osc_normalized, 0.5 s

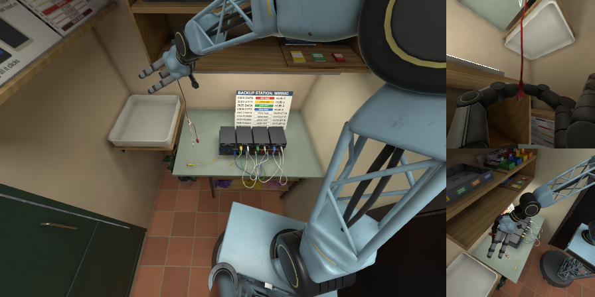R 567 607 615, 42 61 -67, -83 56 0, 6, tips 0 -15 156, 30 126 156, 0 15 161, -30 126 155. Base. Camera 8 224 999, 53 16 -83, 28 -96 0

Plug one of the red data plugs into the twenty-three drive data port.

[0.000, 0.000, 0.000, 0.000, 0.000, 0.000, 1.00, 0.000, 0.000, 0.000, 0.000, 0.000, 0.000, 0.000, 0.000, 0.000, 0.000, 0.000, 0.000, 0.000, 0.000, 0.000]
